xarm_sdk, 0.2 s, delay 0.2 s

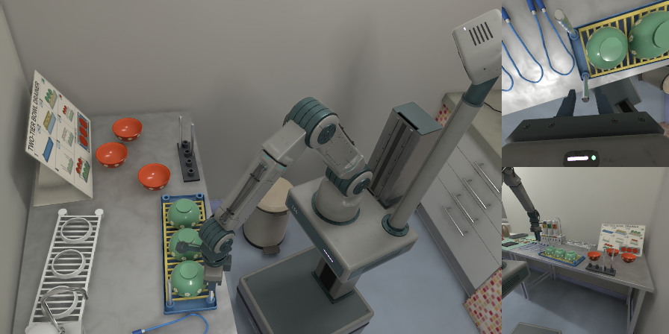R 551 76 959, 0 0 -100, -48 -88 0, 36. Base. Camera 845 584 2047, -40 -56 -72, -87 47 11
arm.set_servo_cartesian([551.3, 76.1, 958.6, 179.9, 0.0, -28.9])
arm.set_gripper_position(282)
base.move(0.0, 0.0, 0.0)

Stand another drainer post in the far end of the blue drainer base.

arm.set_servo_cartesian([544.0, 39.4, 1027.9, 180.0, 0.7, -30.1])
base.move(0.2, 0.0, 0.0)
